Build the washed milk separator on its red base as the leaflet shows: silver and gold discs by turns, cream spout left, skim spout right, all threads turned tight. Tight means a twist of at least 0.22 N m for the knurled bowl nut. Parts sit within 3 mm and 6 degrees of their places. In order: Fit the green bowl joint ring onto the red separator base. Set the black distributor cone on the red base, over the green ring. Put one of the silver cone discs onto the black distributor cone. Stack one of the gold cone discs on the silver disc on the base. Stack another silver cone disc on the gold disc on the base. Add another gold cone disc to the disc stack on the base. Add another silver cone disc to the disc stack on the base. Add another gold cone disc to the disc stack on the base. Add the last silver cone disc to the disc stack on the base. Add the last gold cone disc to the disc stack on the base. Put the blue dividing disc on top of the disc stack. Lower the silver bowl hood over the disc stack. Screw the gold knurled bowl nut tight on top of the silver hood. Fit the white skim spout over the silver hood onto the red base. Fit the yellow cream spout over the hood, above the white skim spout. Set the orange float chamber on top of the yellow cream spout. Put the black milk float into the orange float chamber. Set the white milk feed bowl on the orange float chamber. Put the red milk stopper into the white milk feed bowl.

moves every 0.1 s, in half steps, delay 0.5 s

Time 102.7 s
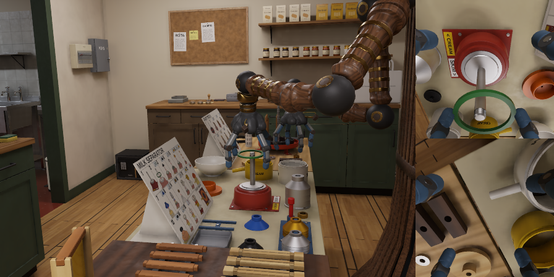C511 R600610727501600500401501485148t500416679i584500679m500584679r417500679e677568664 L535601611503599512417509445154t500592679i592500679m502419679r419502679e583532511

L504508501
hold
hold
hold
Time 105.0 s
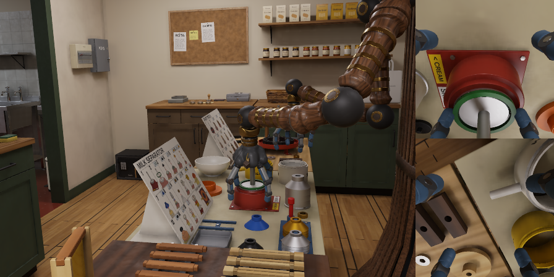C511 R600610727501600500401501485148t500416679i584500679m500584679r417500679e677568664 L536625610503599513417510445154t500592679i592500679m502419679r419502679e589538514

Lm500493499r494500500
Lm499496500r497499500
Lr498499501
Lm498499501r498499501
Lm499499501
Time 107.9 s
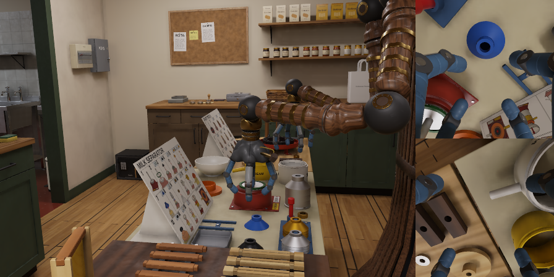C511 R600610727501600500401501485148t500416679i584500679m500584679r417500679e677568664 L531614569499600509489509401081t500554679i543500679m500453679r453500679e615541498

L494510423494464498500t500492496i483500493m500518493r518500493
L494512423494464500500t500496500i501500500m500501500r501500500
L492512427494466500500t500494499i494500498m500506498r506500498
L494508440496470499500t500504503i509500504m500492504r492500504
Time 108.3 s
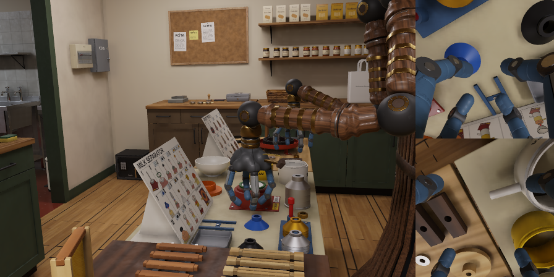C511 R600610727501600500401501485148t500416679i584500679m500584679r417500679e677568664 L529618552499600506517506402056t500540679i535500679m500464679r464500679e621542497

L496506454496478499500t500502501i503500501m500497501r497500501
L498502476496488501500t500501501i506500502m500494502r494500502
Li503500501
hold
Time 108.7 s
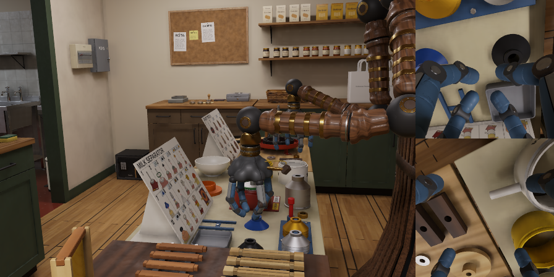C511 R600610727501600500401501485148t500416679i584500679m500584679r417500679e677568664 L528620537500600502541502409038t500532676i524500675m500475675r475500675e625543496

hold
L502498501
hold
L503508499
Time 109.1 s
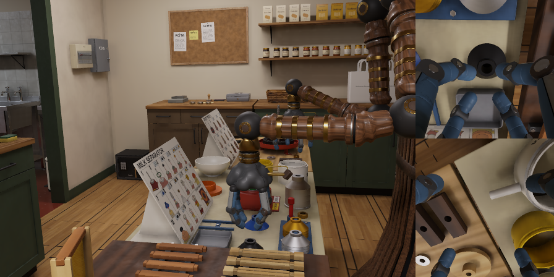C511 R600610727501600500401501485148t500416679i584500679m500584679r417500679e677568664 L527622526500600500556500417045t500534678i531500678m500469678r469500678e626543496

L503524499
L503540499502502501500
L503552499
L502548501
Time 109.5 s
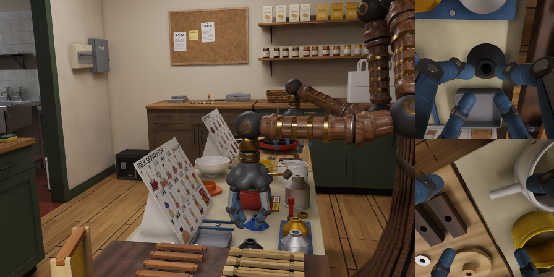C511 R600610727501600500401501485148t500416679i584500679m500584679r417500679e677568664 L527622526500600500556500417046t500533678i532500679m500468678r468500678e626543496

L502534501
L503518499
hold
hold
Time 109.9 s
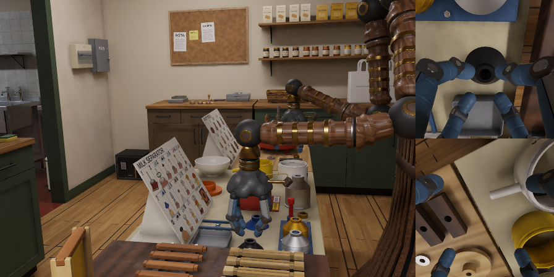C511 R600610727501600500401501485148t500416679i584500679m500584679r417500679e677568664 L527631525500600501555500417046t500533678i532500679m500468678r468500678e626545498

hold
hold
Lt500496500i495500500m500504500r504500500
Lt500491500
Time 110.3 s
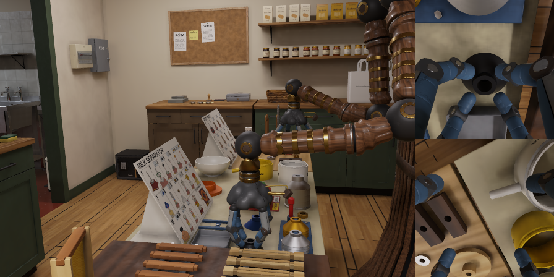C511 R600610727501600500401501485148t500416679i584500679m500584679r417500679e677568664 L527636525500600501555500417046t500533678i532500679m500468678r468500678e626546500

Lt500496500i495500500m500504500r504500500
Lt500496500i495500500m500504500r505500500
Lt500497500i496500500m500504500
Lt500501500i499500499m500501500r501500500
Lt500499499i496500497m500503498r503500498
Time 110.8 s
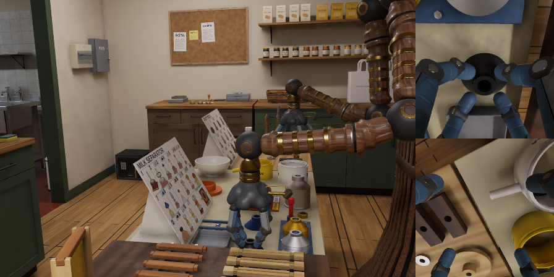C511 R600610727501600500401501485148t500416679i584500679m500584679r417500679e677568664 L527636525500600500555500417039t500529678i529500679m500470679r470500679e626546500

L501498503
Lt500497499i495500498m500503498r504500498
Li496500499
Lm500502500
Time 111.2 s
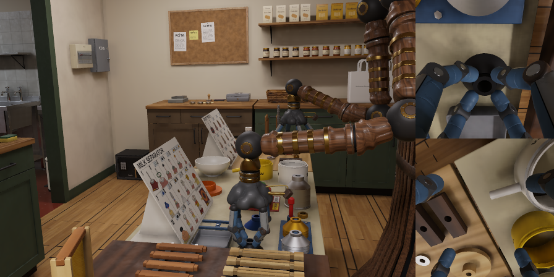C511 R600610727501600500401501485148t500416679i584500679m500584679r417500679e677568664 L527636525500600500555500417033t500526679i526500679m500474679r474500679e626546500

hold
hold
Lm500503499
hold
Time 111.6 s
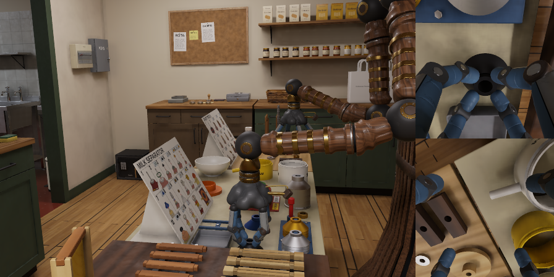C511 R600610727501600500401501485148t500416679i584500679m500584679r417500679e677568664 L526636526500600500555500417031t500525678i524500678m500475677r474500678e626546500

hold
L502496501
hold
L504496501
L504494501i496499499
L502492501
L502490501
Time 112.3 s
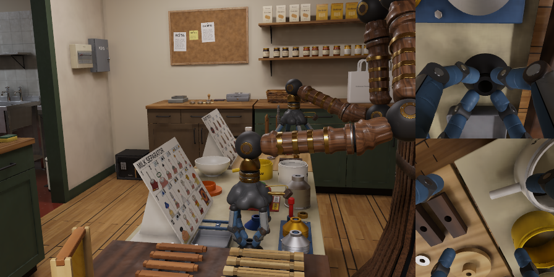C511 R600610727501600500401501485148t500416679i584500679m500584679r417500679e677568664 L526636526500600501555500417030t500525678i524500678m500475678r474500678e626546500

L501488503
L502484501m499503499
L502486501
hold
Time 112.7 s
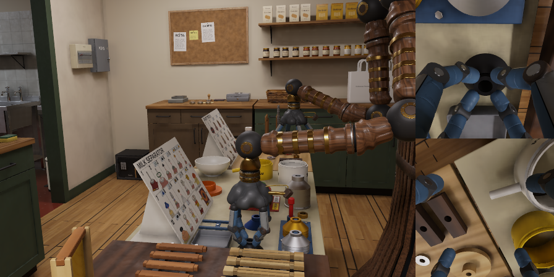C511 R600610727501600500401501485148t500416679i584500679m500584679r417500679e677568664 L527635526500600500555500417030t500525678i524500678m500475678r474500678e626546500

hold
Li496500498
Lm500502499
L501484503t500499500
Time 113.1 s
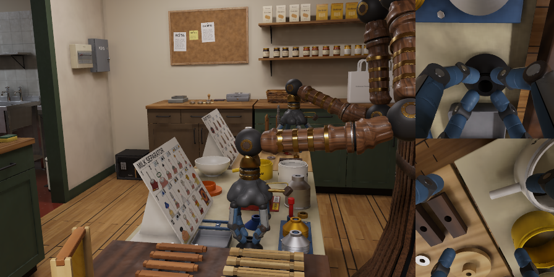C511 R600610727501600500401501485148t500416679i584500679m500584679r417500679e677568664 L527633525500600500555500417030t500525678i523500678m500475678r474500678e626545499

L502464501t500499500r501500500
L504440508t500502501i503500502m501497501r497500502
L504418523t500499500i499500500m501502500r501500500
L509414546
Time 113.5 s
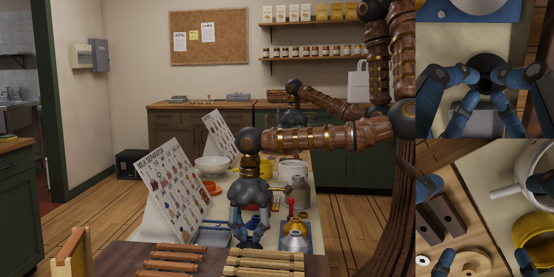C511 R600610727501600500401501485148t500416679i584500679m500584679r417500679e677568664 L527633525500600500555500417027t500524678i521500677m499477677r477500677e626545499

L512428572t500501501i502500501m500499501r499500501
L513444592t500499499i499500499m500501499r502500499
L514454601t500501501i504500502m500498502r499500502
L516458602m500499501r499500501
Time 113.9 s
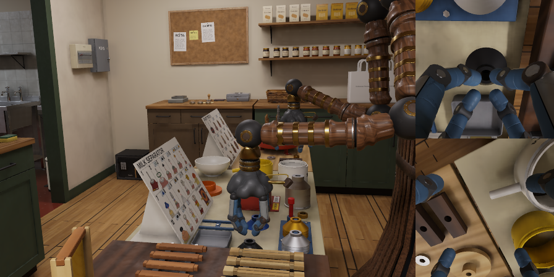C511 R600610727501600500401501485148t500416679i584500679m500584679r417500679e677568664 L527623527500600500555501417028t500524678i521500678m500477677r476500678e627544497

L516458602e460508528
L516458602e445490510
L515460595e434476499
L509476557e456482499
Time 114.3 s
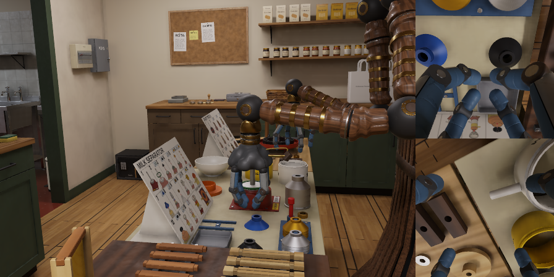C511 R600610727501600500401501485148t500416679i584500679m500584679r417500679e677568664 L529608542499600500555501417025t500523678i520500677m500478677r478500677e623545500

L506492519e485492501
hold
hold
L501506485500498500500t500504500i505500500m500495500r496500500
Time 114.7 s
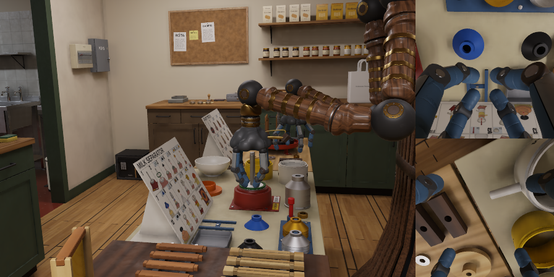C511 R600610727501600500401501485148t500416679i584500679m500584679r417500679e677568664 L532600564500600500555500417028t500524679i523500679m500477679r476500679e613544503

L497518467500494500500t500509500i509500500m500490500r491500500
L495530445500490500500m500491500
L492538427500486500500
L491542418499486502500
